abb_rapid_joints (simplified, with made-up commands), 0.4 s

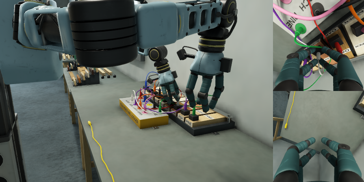R joints 79 74 -73 102 93 -96 3, 442 -363 229, -4 8 -100, 91 42 0, 14, tips 19 -15 131, 19 15 131, -19 15 131, -19 -15 131. L joints 82 22 -101 73 82 -56 -76, 591 52 99, 26 -22 -94, 64 77 0, 14, tips 19 15 131, 19 -15 131, -19 -9 129, -19 9 129. Torso joints 737. Base. Camera 95 -830 419, 33 91 -27, 94 -34 -2
T_ROB_R: MoveAbsJ [79.1,74.2,-73.4,102.0,93.4,-96.4,2.9], v10, fine, tool0;
T_ROB_R: g_MoveTo 13.9;
T_ROB_R: Set_thumb [18.6,-15.3,130.9];
T_ROB_R: Set_index [18.6,14.8,131.2];
T_ROB_R: Set_middle [-18.6,14.9,131.3];
T_ROB_R: Set_ring [-18.6,-15.3,131.3];
T_ROB_L: MoveAbsJ [82.4,22.3,-100.6,73.1,82.1,-55.6,-75.9], v10, fine, tool0;
T_ROB_L: g_MoveTo 13.7;
T_ROB_L: Set_thumb [18.6,14.9,131.5];
T_ROB_L: Set_index [18.6,-15.0,131.1];
T_ROB_L: Set_middle [-18.6,-8.6,128.8];
T_ROB_L: Set_ring [-18.6,8.8,128.9];
Set_torso [736.7];
Set_base [0.0,0.0,0.0];

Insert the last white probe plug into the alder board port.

T_ROB_R: MoveAbsJ [79.3,74.0,-73.3,101.8,93.5,-96.7,2.9], v10, fine, tool0;
T_ROB_R: g_MoveTo 14.1;
T_ROB_R: Set_thumb [18.6,-14.9,131.6];
T_ROB_R: Set_index [18.6,15.0,131.3];
T_ROB_R: Set_middle [-18.6,15.7,131.2];
T_ROB_R: Set_ring [-18.6,-15.2,131.3];
T_ROB_L: MoveAbsJ [82.7,21.9,-100.3,72.6,82.9,-57.3,-76.4], v10, fine, tool0;
T_ROB_L: g_MoveTo 13.5;
T_ROB_L: Set_thumb [18.6,15.0,131.5];
T_ROB_L: Set_index [18.6,-15.4,131.3];
T_ROB_L: Set_middle [-21.6,-0.1,126.2];
T_ROB_L: Set_ring [-20.6,-0.4,126.0];
Set_torso [735.7];
Set_base [-0.1,0.2,0.0];
